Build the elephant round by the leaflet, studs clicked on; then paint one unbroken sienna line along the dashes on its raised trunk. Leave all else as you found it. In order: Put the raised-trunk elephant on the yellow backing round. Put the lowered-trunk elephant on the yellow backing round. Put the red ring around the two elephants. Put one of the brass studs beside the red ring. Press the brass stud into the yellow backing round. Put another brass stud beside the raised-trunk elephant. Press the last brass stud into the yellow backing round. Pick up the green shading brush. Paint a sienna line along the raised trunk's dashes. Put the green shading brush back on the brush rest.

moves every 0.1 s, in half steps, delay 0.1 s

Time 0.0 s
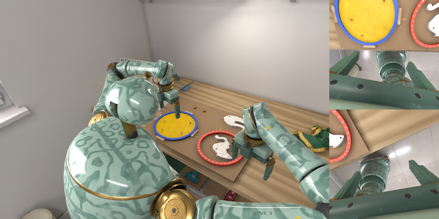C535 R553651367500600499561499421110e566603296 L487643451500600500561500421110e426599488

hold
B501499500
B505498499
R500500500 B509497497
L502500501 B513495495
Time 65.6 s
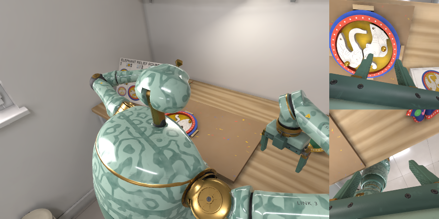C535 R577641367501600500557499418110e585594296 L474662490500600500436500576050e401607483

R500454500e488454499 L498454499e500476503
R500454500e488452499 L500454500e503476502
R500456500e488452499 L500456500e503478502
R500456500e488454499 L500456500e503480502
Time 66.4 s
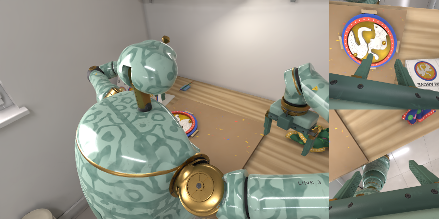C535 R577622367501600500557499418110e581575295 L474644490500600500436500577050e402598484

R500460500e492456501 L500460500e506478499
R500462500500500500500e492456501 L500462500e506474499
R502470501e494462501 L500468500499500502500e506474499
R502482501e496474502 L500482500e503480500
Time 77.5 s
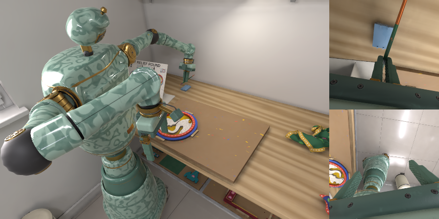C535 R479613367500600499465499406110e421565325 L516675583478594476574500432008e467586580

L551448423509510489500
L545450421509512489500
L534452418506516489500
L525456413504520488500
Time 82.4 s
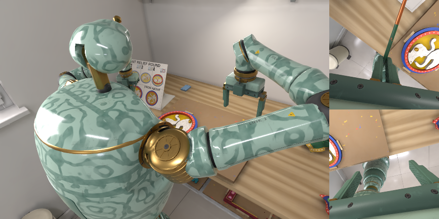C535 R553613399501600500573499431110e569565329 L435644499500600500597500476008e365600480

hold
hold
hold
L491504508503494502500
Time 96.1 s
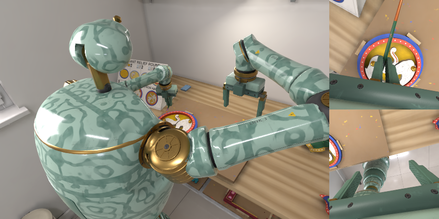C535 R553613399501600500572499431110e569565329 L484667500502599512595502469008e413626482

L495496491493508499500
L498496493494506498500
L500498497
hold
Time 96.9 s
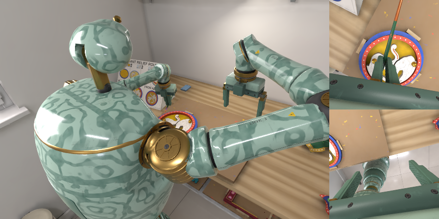C535 R553613399501600500572499431110e569565329 L483663499503600507593500464008e411623483

L479444507493504502500
L482450506495504503500
L486466504
L493482502
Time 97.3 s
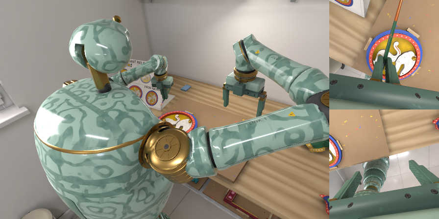C535 R553613399501600500572499431110e569565329 L479653500501600504592500462008e409616487

L497494500
L498500499498500499500
hold
hold
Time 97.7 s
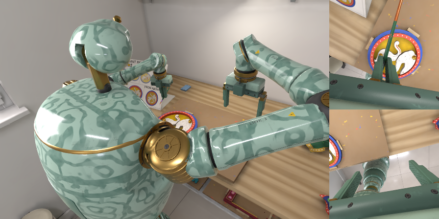C535 R553613399501600500572499431110e569565329 L479653500502600503592500462008e409616487

hold
B500502496
B500506488
B501510478
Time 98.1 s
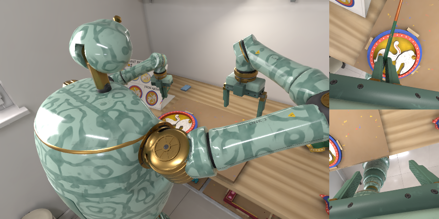C535 R553613397501600500571499429110e568565328 L481653500502600503592500460008e410616488

B501514468
B502518460
B502522452
B502526444
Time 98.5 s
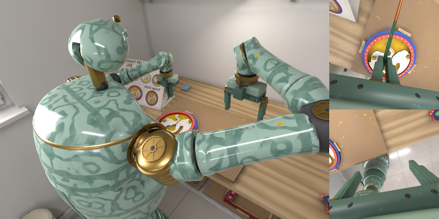C535 R551613390500600500563499422110e558565319 L491653501502600503587500450008e420616497

B503529437
B504531431
B504533426
B504536422
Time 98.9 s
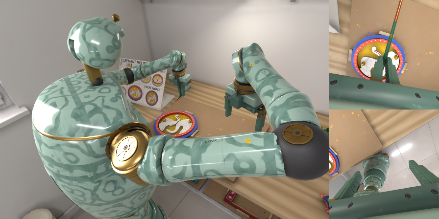C535 R547613378500600499546499411110e539565306 L509653498503600503575500434008e439616508

B504537420
B505538418
B505538417
B505538417
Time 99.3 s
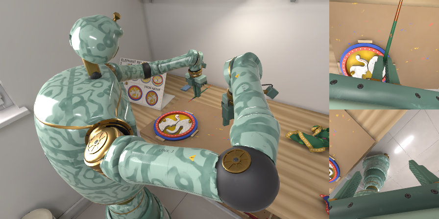C535 R537613365500600499524499403110e513565297 L530653490503600502557500418008e464616517

B505537418
B504536420
B504535424
B504533429
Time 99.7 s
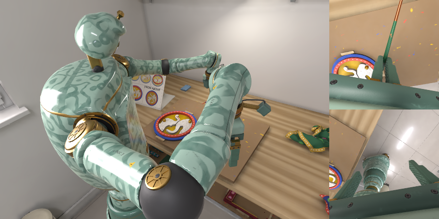C535 R526613354500600499500499400110e486565294 L548653478503600501536500407008e491616520

B503530435
B503527441
B502524447
B502520456
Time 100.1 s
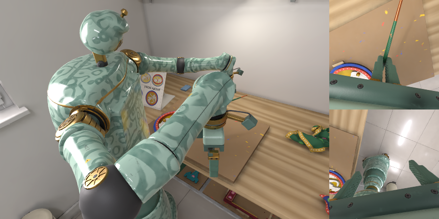C535 R515613348500600499481499402110e466565296 L561653465503600500517500402008e510616517

B502516464
B501512473
B500508482
B500504492
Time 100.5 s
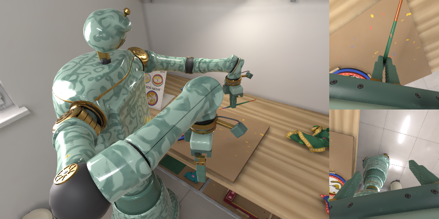C535 R510613346500600499474499403110e456565299 L565653460503600500510500401008e520616515

hold
hold
L496500515500498500500
L488502534500494500500
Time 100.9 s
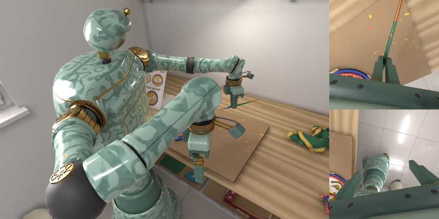C535 R510613346500600499474499404110e456565299 L565653460504600500511500401008e519616516

L479504565499490502500
L472506587498486503500
L468508602498482503500
L467510606499482504500e437486580
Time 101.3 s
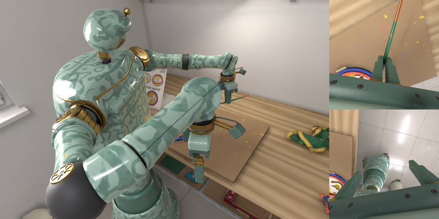C535 R510613346500600499474499404110e456565299 L559654477503600499521498402008e510614531

L466510608499482504500
L466510608500482503500
L466508608500482503500
L466508608499482504500
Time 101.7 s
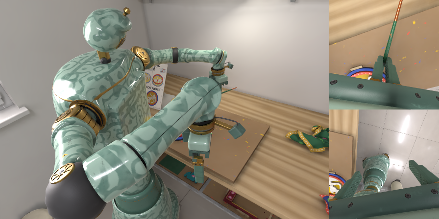C535 R510613346500600499474499404110e456565299 L552656500501600499533498406008e495607547

L467510606499482504500
L467510606499482504500
L467510606499482504500
L467508606499482502500
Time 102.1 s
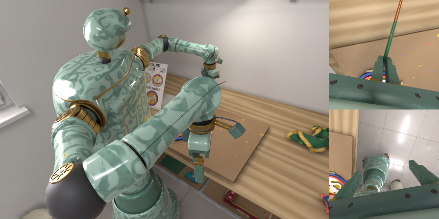C535 R510613346500600499474499404110e456565299 L544659526498600498547499412008e482588556

L469508608499482502500
L469508608500482503500
L465510605500482503500
L461514604500482503500
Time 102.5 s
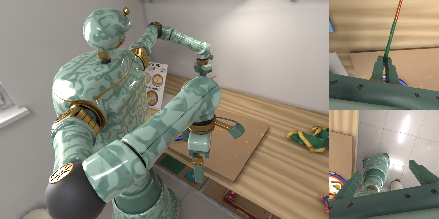C535 R510613346500600499474499404110e456565299 L537661546497600497557499418008e475572557

L456518601499482502500
L452522597498484503500
L449528594499484504500
L445532592500486503500
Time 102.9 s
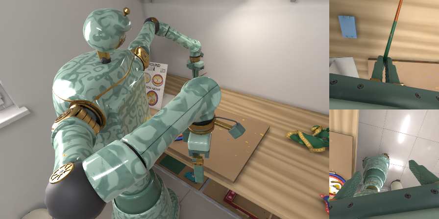C535 R510613346500600499474499404110e456565299 L525666570495600495568500427008e472568557

L443536585500486503500
L442538579500488503500
L450544567500490503500
L461548553499492502500
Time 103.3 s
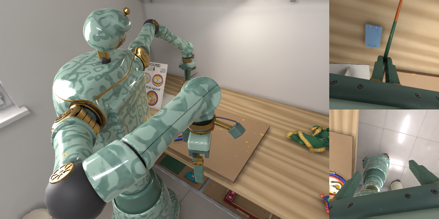C535 R510613346500600499474499404110e456565299 L515674584494600494573500432008e471572558

L476552534500494500500
L485552519502496501500
L494540508
L498526503
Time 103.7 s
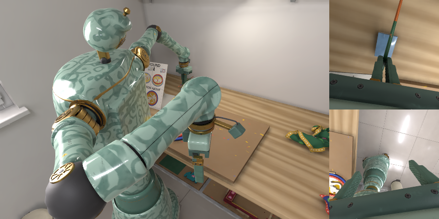C535 R510613346500600499474499404110e456565299 L511684589493600493575501434008e474580559

L497512500
L498504499
hold
hold
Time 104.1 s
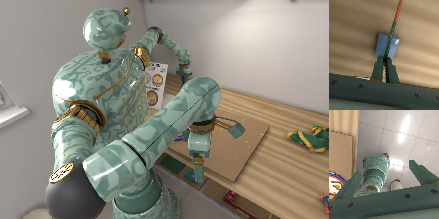C535 R510613346500600499474499404110e456565299 L511686589493600494575501434008e474581559

hold
hold
L501500498
hold
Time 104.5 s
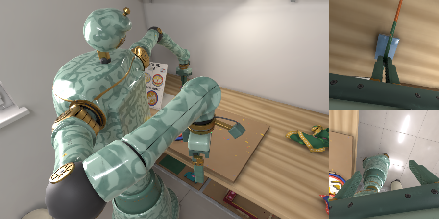C535 R510613346500600499474499404110e456565299 L511686589493600494575501434008e474581559

hold
hold
L502508501
L502516504500500497500
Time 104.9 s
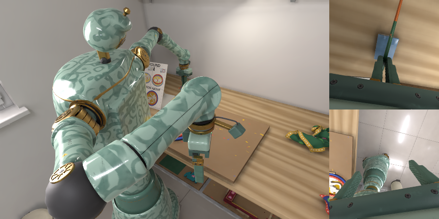C535 R510613346500600499474499404110e456565299 L511686589493600494575501434008e475582559

L502522504
L502522501
L500518500
L498512499
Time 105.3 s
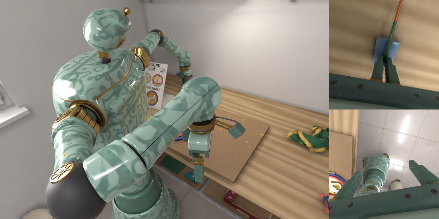C535 R510613346500600499474499404110e456565299 L512691590494600493575500434008e476586558

L500506500
hold
hold
hold
